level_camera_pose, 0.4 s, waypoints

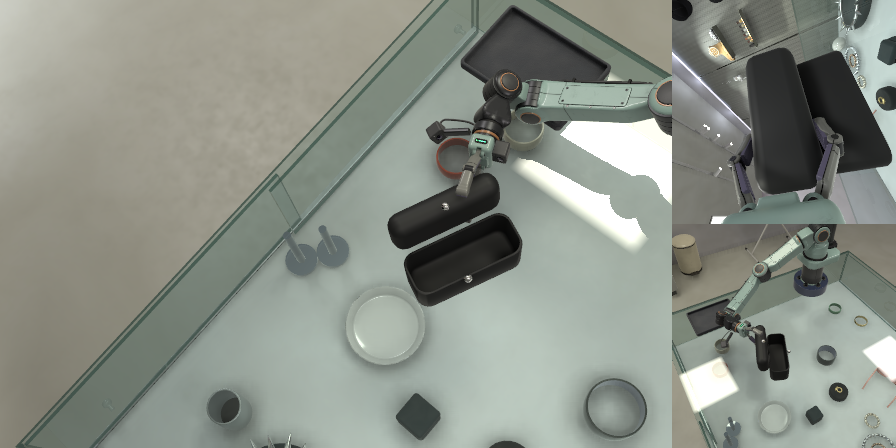R 15 1152 454, -33 -9 -94, 5 99 -11, 69. Camera 1256, -14 93 35, 99 15 0
R504788363467491406505599489069

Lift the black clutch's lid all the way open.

R504788364467492406506599489092
